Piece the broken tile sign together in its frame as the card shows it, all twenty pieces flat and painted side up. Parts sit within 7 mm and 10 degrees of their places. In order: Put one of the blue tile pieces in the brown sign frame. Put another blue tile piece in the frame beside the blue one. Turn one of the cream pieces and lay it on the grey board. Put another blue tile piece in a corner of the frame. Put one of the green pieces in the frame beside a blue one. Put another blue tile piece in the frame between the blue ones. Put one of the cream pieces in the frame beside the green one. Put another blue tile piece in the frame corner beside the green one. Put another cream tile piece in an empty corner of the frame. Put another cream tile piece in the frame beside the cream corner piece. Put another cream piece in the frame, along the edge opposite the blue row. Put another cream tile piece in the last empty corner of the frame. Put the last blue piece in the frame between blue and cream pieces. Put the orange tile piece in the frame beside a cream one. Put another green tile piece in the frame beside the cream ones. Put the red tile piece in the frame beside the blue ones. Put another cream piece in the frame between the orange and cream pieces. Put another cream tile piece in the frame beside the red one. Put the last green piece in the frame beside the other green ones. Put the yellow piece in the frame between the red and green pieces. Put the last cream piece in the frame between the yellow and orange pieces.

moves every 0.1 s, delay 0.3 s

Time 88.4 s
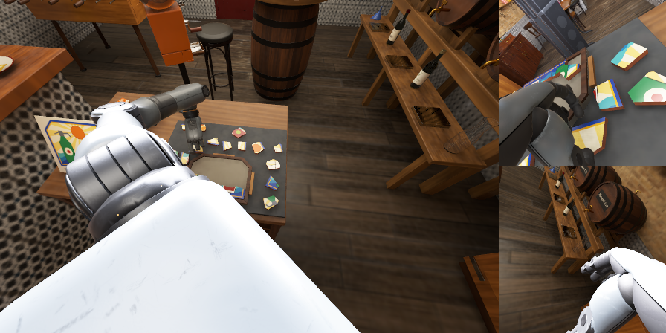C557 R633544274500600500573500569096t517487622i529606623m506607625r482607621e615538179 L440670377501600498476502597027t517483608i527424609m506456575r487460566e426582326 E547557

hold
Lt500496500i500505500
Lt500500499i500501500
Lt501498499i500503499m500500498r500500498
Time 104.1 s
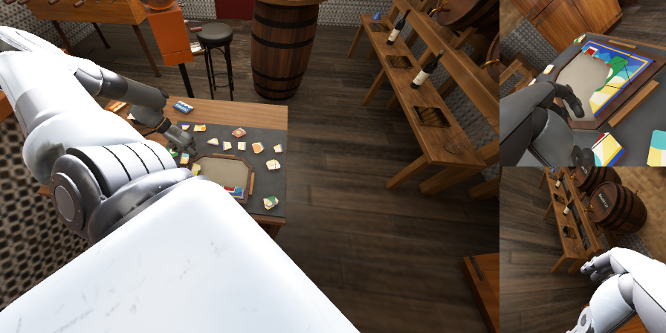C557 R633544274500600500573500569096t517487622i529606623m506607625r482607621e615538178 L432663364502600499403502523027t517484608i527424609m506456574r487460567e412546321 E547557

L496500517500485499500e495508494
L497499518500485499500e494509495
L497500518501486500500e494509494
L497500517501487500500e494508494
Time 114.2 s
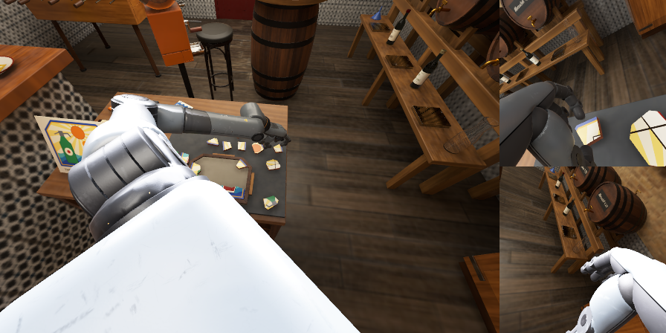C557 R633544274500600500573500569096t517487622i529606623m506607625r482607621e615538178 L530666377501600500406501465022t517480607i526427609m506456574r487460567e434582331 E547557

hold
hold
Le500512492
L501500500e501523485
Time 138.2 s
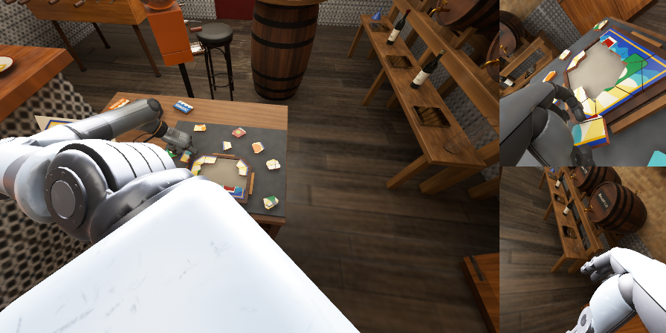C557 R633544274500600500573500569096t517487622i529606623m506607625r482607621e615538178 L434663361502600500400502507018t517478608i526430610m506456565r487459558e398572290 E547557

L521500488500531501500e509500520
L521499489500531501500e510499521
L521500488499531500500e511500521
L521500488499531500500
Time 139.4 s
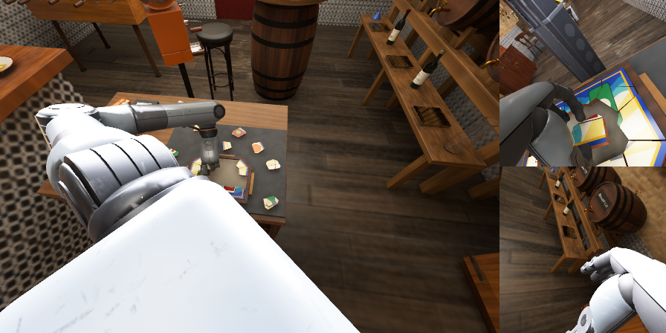C557 R633544274500600500573500569096t517487622i529606623m506607625r482607621e615538178 L462663346500600498492502600019t517478608i526430610m506455563r487458557e411574315 E547557

L521499488500531500500
L522499488500531500500e518507514
L522500488500531501500e520502517
L521500489500531501500e522498519
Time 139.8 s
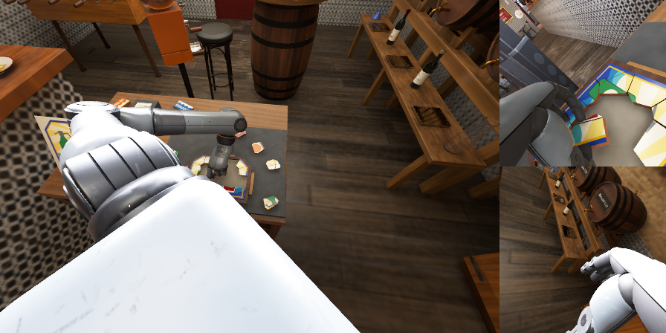C557 R633544274500600500573500569096t517487622i529606623m506607625r482607621e615538178 L471663341499600499539502592019t517478608i526430610m506455563r487458557e417577321 E547557

L521500489500531500500e522497518
L520500488499530500500e523496518
L519502488500528500500e524496517
L518504490500526500500e523498514
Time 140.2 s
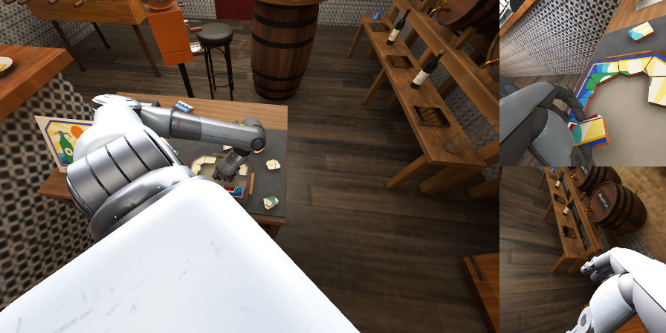C557 R633544274500600500573500569096t517487622i529606623m506607625r482607621e615538178 L481663336498600499577502564019t517478608i526430610m506455563r487458557e426578328 E547557

L514505492500521500500e519498511
L509504495500514500500e515496509
L504502497500507500500e508495506
Le503498502
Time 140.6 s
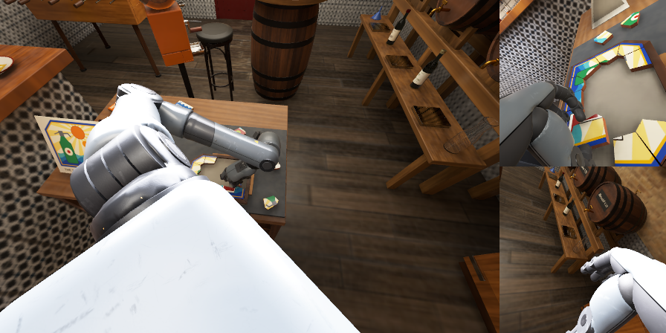C557 R633544274500600500573500569096t517487622i529606623m506607625r482607621e615538178 L489664332498600500596502528019t517478608i526430610m506455563r487458557e436577335 E547557

L500500500
hold
hold
L503499501500501500500
L507498503500504500500e506498504
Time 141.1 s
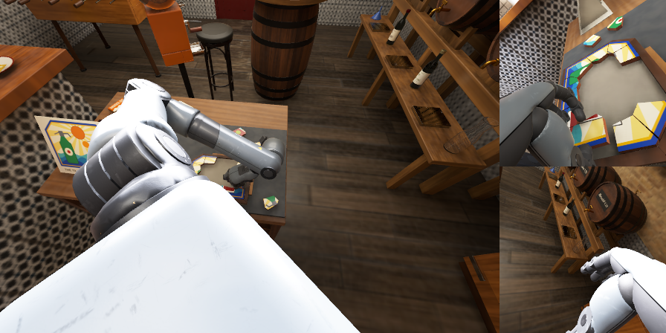C557 R633544274500600500573500569096t517487622i529606623m506607625r482607621e615538178 L491665331498600500598502518019t517478608i526430610m506455563r487458557e440576338 E547557

L506500503e508496505
L503502502e505496504
L500505500e502500501
L499506500e502502500
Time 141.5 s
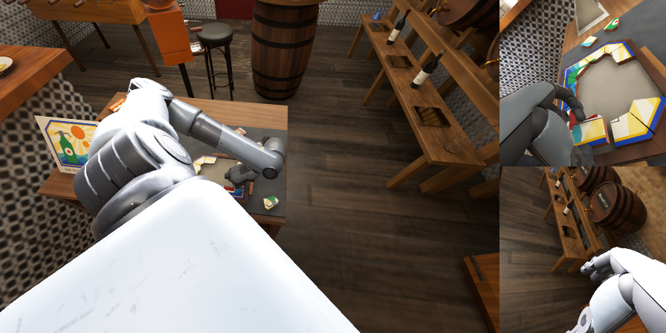C557 R633544274500600500573500569096t517487622i529606623m506607625r482607621e615538178 L493664332498600500599502515019t517478608i526430610m506455563r487458557e441576338 E547557

L499507500
L500506500
L500505499
L500503499t501495499r500499500
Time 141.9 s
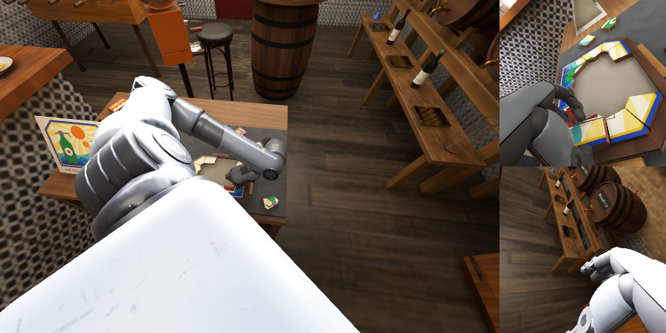C557 R633544274500600500573500569096t517487622i529606623m506607625r482607621e615538178 L493667332497600500599502515019t517478608i526430610m506455563r487458557e443575339 E547557

L500501500t501498500i500503499
Lt500501500i500499500r500501500
Lr500501500
Lt499502499i500497500
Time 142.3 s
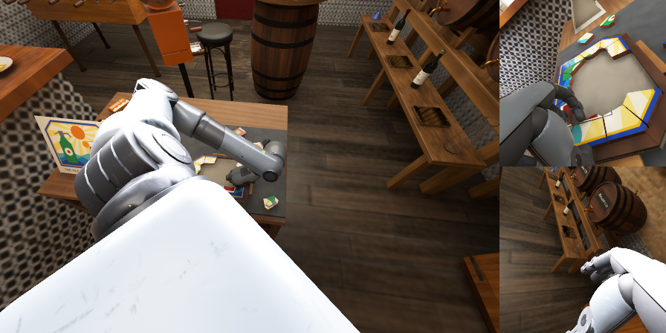C557 R633544274500600500573500569096t517487622i529606623m506607625r482607621e615538178 L493669332498600500599502515019t517478608i526431610m506455563r486458557e444577339 E547557

Lt500501500i500497500m500501503r500500502
Lt500501500m500501507r500501505
L500497500m500502507r500501507
L500493500m500501507r500501506
L503488507500499500500t500505500i500495499m500500505r500500505
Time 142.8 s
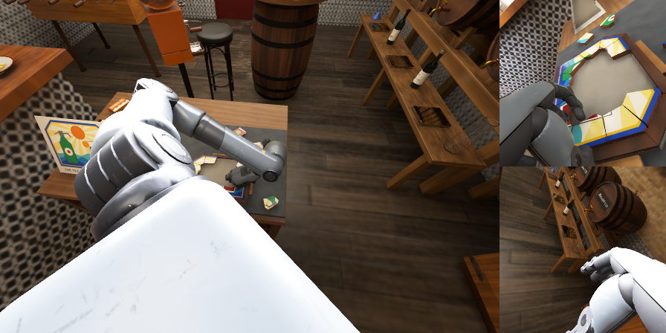C557 R633544274500600500573500569096t517487622i529606623m506607625r482607621e615538178 L493669332498600500599502515021t517480608i526428610m506456565r487458558e444577339 E547557

L507486517500497500500m500499504r500500503
L512489530500493499500
L515495541500490500500
L518499547500489500500
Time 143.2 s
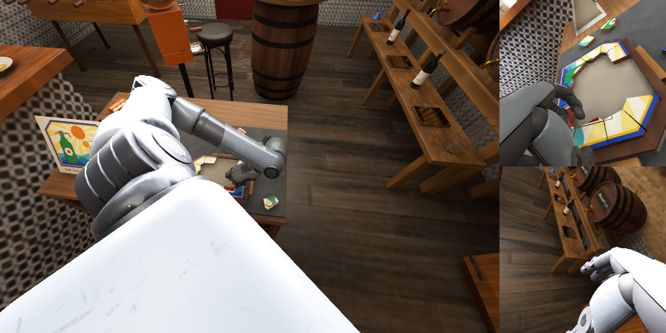C557 R633544274500600500573500569096t517487622i529606623m506607625r482607621e615538178 L494665334498600500599502516025t517482608i527425609m506457573r487460565e443575339 E547557

L519500548500489500500
L518500547500489499500
L518499547500490499500
L516503544500490500500e535500506
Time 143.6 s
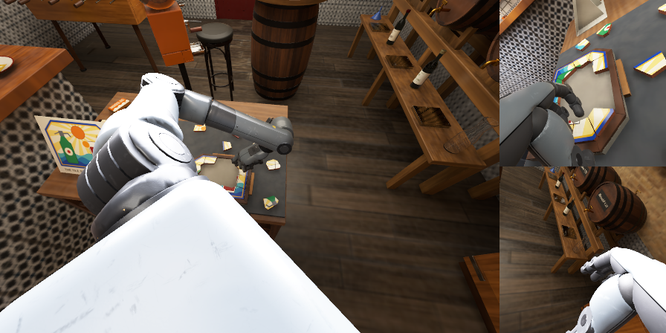C557 R633544274500600500573500569096t517487622i529606623m506607625r482607621e615538178 L501663352498600500595502530029t517485608i527423609m506456575r487460566e448575341 E547557

L516508541501491500500e538503503
L513509532502493499500e531506500
L508508521501495499500
L503504511
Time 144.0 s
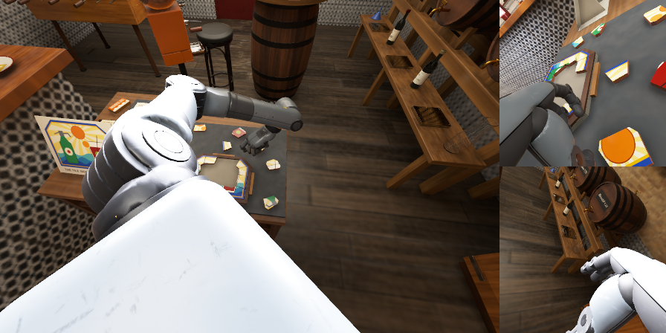C557 R633544274500600500573500569096t517487622i529606623m506607625r482607621e615538178 L508664371498600498590503544029t517485608i527423609m506456575r487460566e461577343 E547557

hold
L499500500501500500500
hold
hold
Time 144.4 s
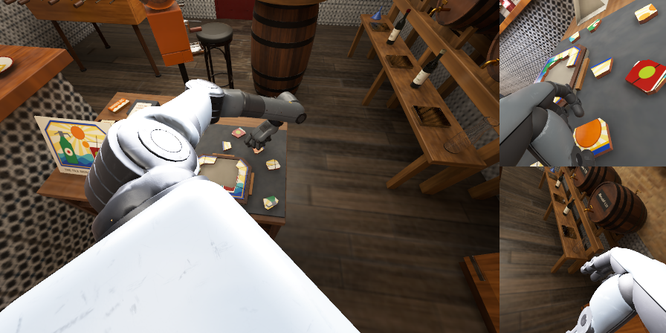C557 R633544274500600500573500569096t517487622i529606623m506607625r482607621e615538178 L511667379498600498587502550029t517485608i527423609m506456575r487460566e472579343 E547557

L500504500
L500511500
L500513499
L500510499t501499500i500501500
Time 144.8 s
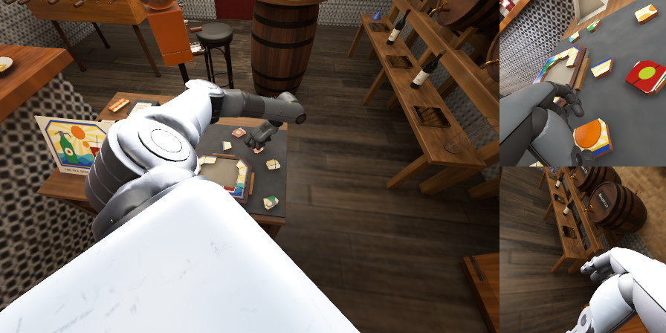C557 R633544274500600500573500569096t517487622i529606623m506607625r482607621e615538178 L511667379498600499587502550029t517485608i527423609m506456575r487460566e472579343 E547557

L500506500t501495500i500505501
hold
Lt500495500i500505500
Lt500499499i500501499
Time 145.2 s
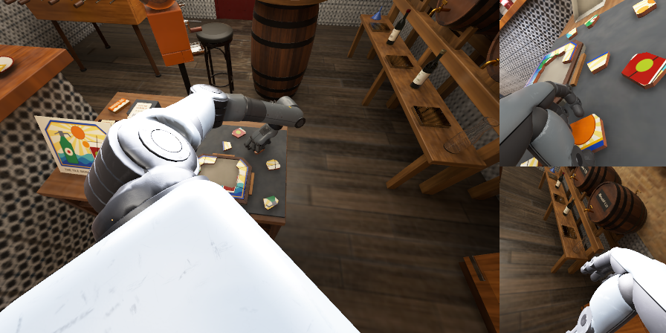C557 R633544274500600500573500569096t517487622i529606623m506607625r482607621e615538178 L511672379498600499587502550028t517485608i527423609m506456575r487460566e474581342 E547557

Lt500497499i500504498m500500498r500500499
Lm500500497r500500497
Lt500496500
Lt501495500i500505499m500500497r500500497
L499495500t501494499i500506498m500500497r500500497
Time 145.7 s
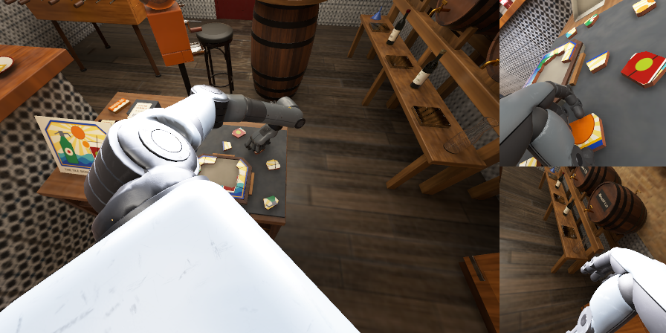C557 R633544274500600500573500569096t517487622i529606623m506607625r482607621e615538178 L511672379498600499587502550025t517483607i527425609m506456574r487460566e474582342 E547557

L499489499m500500497
L494483497500496500500t501493498i500507498m500500497r500500497
L486480492500490500500
L475482486500481500500m500500497r500499497
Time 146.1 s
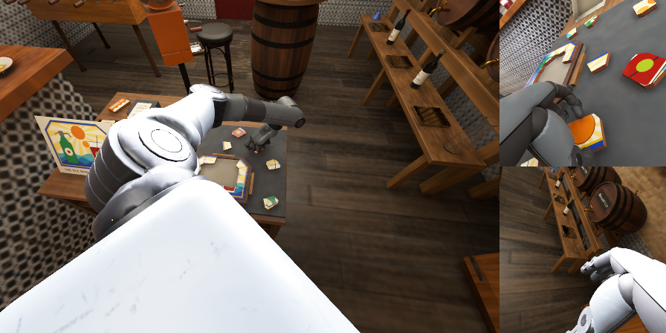C557 R633544274500600500573500569096t517487622i529606623m506607625r482607621e615538178 L511671378498600499587502550025t517482608i527425609m506456570r487459562e473581342 E547557

L466487481500474500500
L460493478499470500500
L459497477499469500500m500500497r500499498
L460499477499469500500e458479493
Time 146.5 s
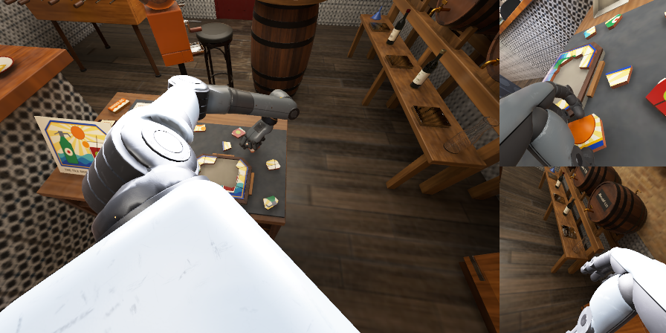C557 R633544274500600500573500569096t517487622i529606623m506607625r482607621e615538178 L503664374499600500575501566025t517482608i527425609m506456567r487459559e463577343 E547557

L461499478499469500500
L463501479499471500500
L466503481499473499500
L474504485499479499500
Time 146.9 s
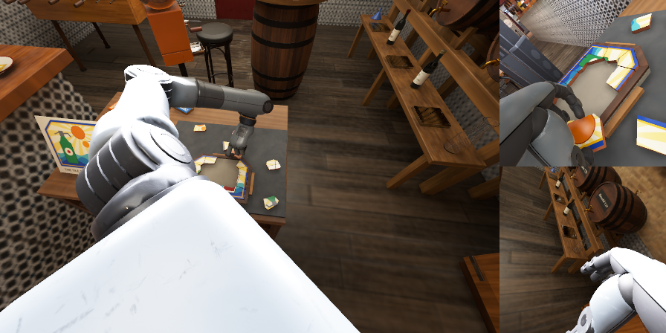C557 R633544274500600500573500569096t517487622i529606623m506607625r482607621e615538178 L486662364499600499538501592025t517482608i527425609m506456564r487458557e443569341 E547557

L482504490500486500500
L491503495500492500500
hold
hold
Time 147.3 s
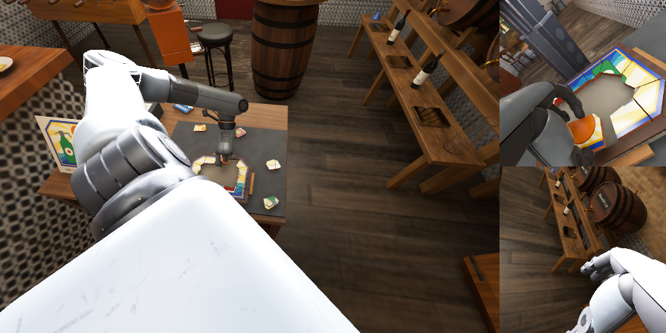C557 R633544274500600500573500569096t517487622i529606623m506607625r482607621e615538178 L474664357500600498504502600025t517482608i527425609m506456563r486458556e430560336 E547557

hold
L500501499500500503500
L500503499501500506500
L500504500501500506500
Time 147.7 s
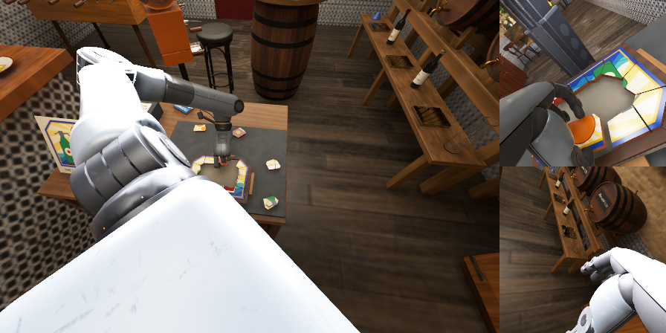C557 R633544274500600500573500569096t517487622i529606623m506607625r482607621e615538178 L472664356500600498499502600025t517482608i527425609m506456563r486458556e428558335 E547557

L501504500
L500505500500500502500
L499506500
L499507500
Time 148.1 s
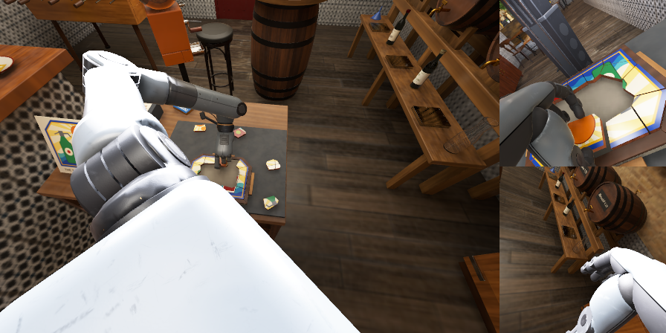C557 R633544274500600500573500569096t517487622i529606623m506607625r482607621e615538178 L472666356493600499499501600025t517482608i527425609m506456563r486458556e430560336 E547557

L499506501
L499504501
L500502501t501495499i500505498m500499500
L500501500t500498500i500502500
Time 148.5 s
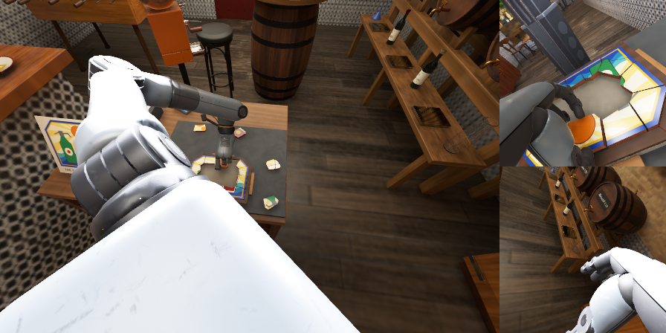C557 R633544274500600500573500569096t517487622i529606623m506607625r482607621e615538178 L472668356491600499499501600025t517482608i527425609m506456563r486458556e431563336 E547557

Lt500501500i500499500m500501500
Lt500502500m500501500
Lt500503500i500497500
Lm500500502r500501502
L500499500500500499500m500500506r500501505
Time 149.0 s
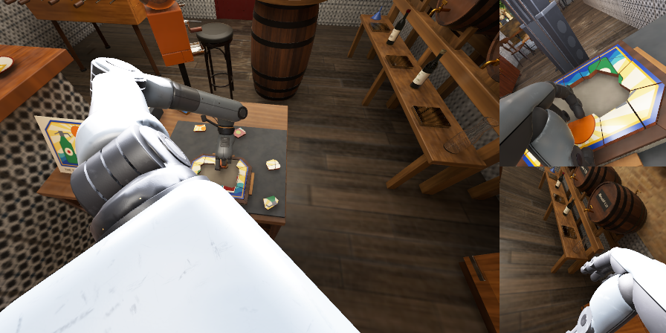C557 R633544274500600500573500569096t517487622i529606623m506607625r482607621e615538178 L471669357491600499499501600025t517483608i527425609m506456563r486458556e431564336 E547557

L500495500500500498500m500501507r500502507
L501491499500499497500t500497500i500503500m500500510r500501509
L508487492499497495500t500498500i500502500m500500506r500501506
L517485484499494494500m500499504
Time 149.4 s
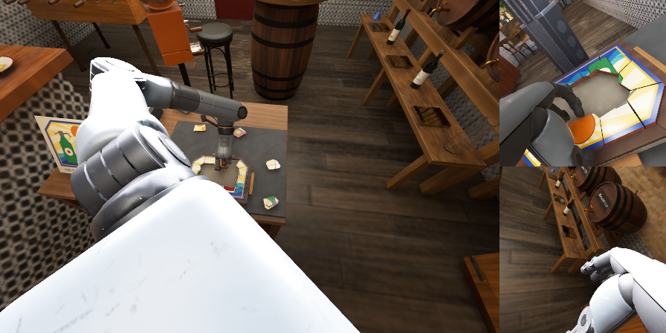C557 R633544274500600500573500569096t517487622i529606623m506607625r482607621e615538178 L471669357492600499499501600029t517485608i527422609m506457567r487459559e431563336 E547557

L528489475499490496500t500499499i500502499
L537496467500488499500t501496499i500504499m500500499r500500498
L542500464500486500500t500499500i500501500m500500501r500499500
L543501464500486499500e503502502
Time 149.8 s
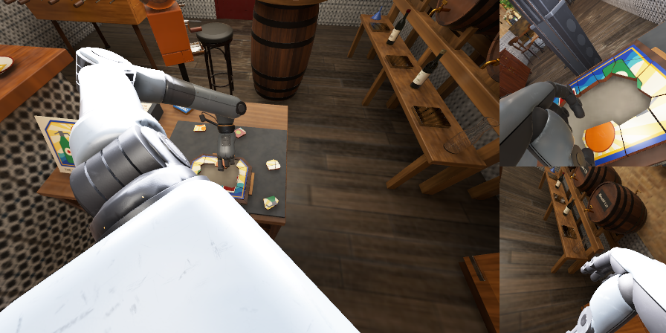C557 R633544274500600500573500569096t517487622i529606623m506607625r482607621e615538178 L477664352499600499493501600026t517483608i527424609m506457574r487460567e428558335 E547557

L542501464499486499500m500500501r500500501
L542500464499486499500t500501500i500499500
L542500464500486499500
L541501465500486499500
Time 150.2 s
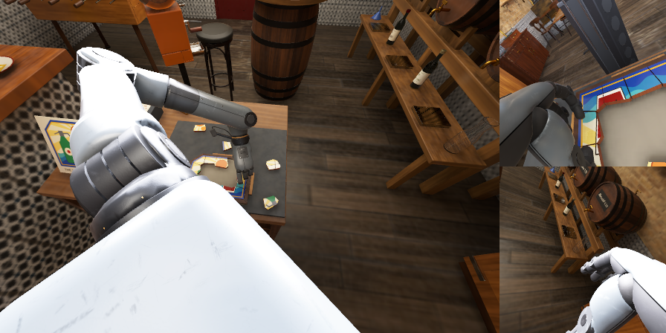C557 R633544274500600500573500569096t517487622i529606623m506607625r482607621e615538178 L495663337500600499473501596024t517481608i526426609m506456575r487459566e428558336 E547557

L539505467500487500500
L534510471500488500500
L525510479500491499500
L516507487500495499500
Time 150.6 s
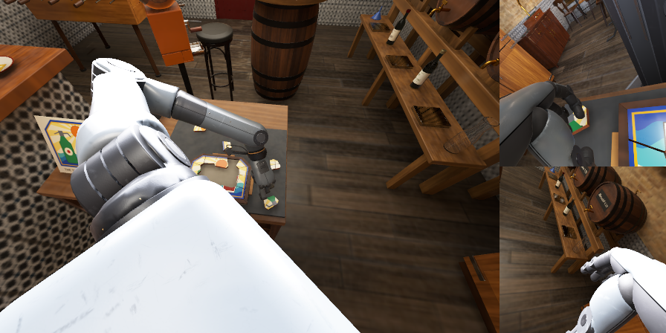C557 R633544274500600500573500569096t517487622i529606623m506607625r482607621e615538178 L513663322500600498453502588025t517482608i527425609m506456575r487460567e431564336 E547557

L507504494500498499500
hold
hold
L500500500
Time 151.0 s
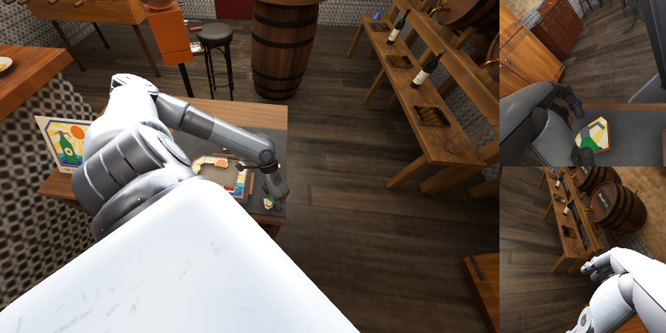C557 R633544274500600500573500569096t517487622i529606623m506607625r482607621e615538178 L522667314500600498444502583025t517482608i527425609m506456575r487460567e435572336 E547557

L500501500
L501505500
L501510500
L500511500
L500508501t500497500i500503500
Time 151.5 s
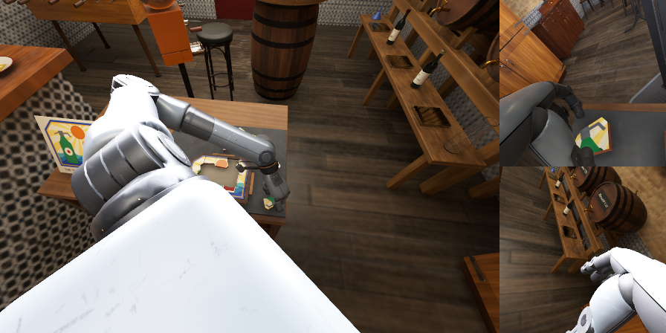C557 R633544274500600500573500569096t517487622i529606623m506607625r482607621e615538178 L523667314501600498444502583025t517482608i527425609m506456575r487460567e435573336 E547557

L500504500t500495500i500505500
hold
Li500505500
Lt500502500i500501500
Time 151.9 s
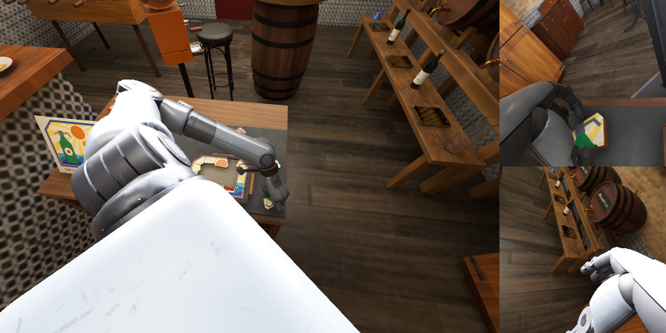C557 R633544274500600500573500569096t517487622i529606623m506607625r482607621e615538178 L523671314501600498444502583024t517482608i526426609m506456575r487460566e436575336 E547557

Lt500499499i500503499m500500498r500500499
Lt501496499i500505498m500500497r500500497
Lt501495499i500505498
Lt501494499i500507498m500500497r500500497
Lt501493498m500500497r500500497
L500499500m500500497
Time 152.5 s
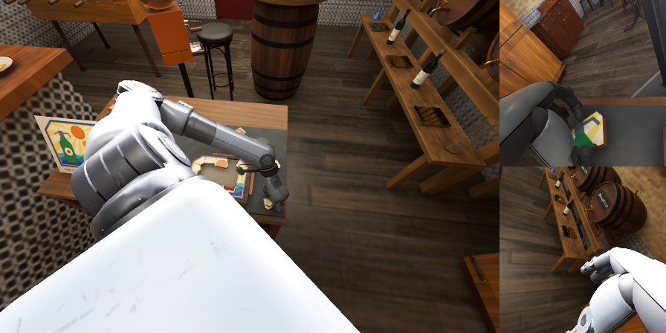C557 R633544274500600500573500569096t517487622i529606623m506607625r482607621e615538178 L523672314501600498444502583020t517480608i526430609m506456574r487460566e436576336 E547557

L500494500m500500497r500500497e500492503
L500487500500499500500e498488503
L497482502500493500500m500500497r500500497
L492481504500486500500
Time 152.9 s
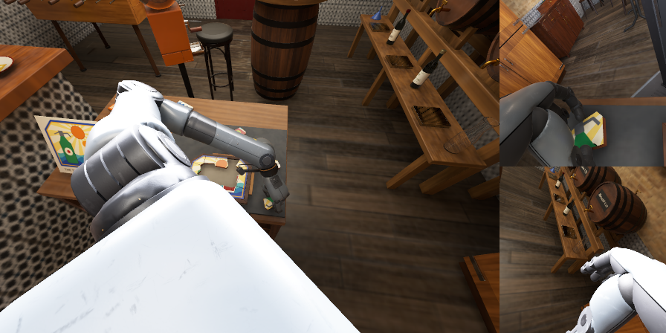C557 R633544274500600500573500569096t517487622i529606623m506607625r482607621e615538178 L523671314501600498444502583020t517479608i526430609m506456570r487460562e436575336 E547557

L487484506500479500500m500500497r500499498
L483490507500473500500
L482495509500471500500
L483498509500471499500m500499498r500499499
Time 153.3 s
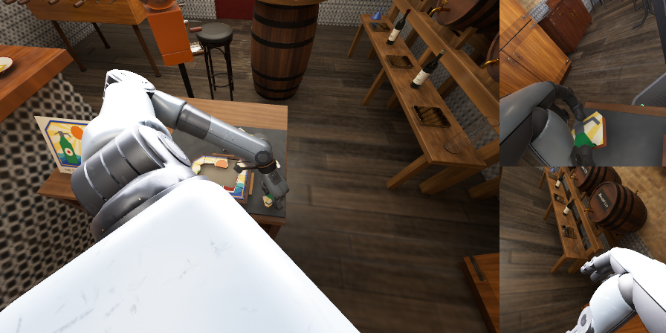C557 R633544274500600500573500569096t517487622i529606623m506607625r482607621e615538178 L521665315501600498435502576019t517479608i526430610m506456567r487460559e432568336 E547557

L483500508500472499500
L483500507500474500500
L483500507500474500500
L484501507500474499500
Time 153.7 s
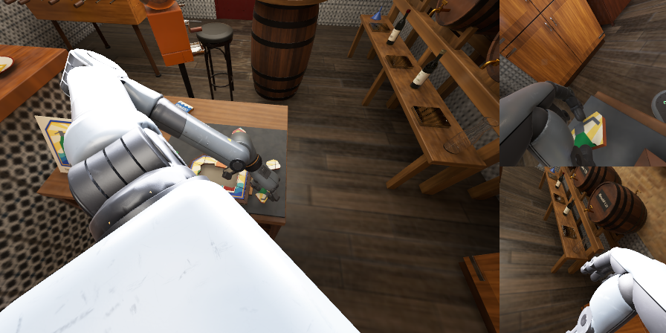C557 R633544274500600500573500569096t517487622i529606623m506607625r482607621e615538178 L514662319501600499410502543020t517479608i526430610m506456565r487459558e423558332 E547557

L483501509501475499500
L482501511501475500500
L482501511501475500500
L482501511501475500500
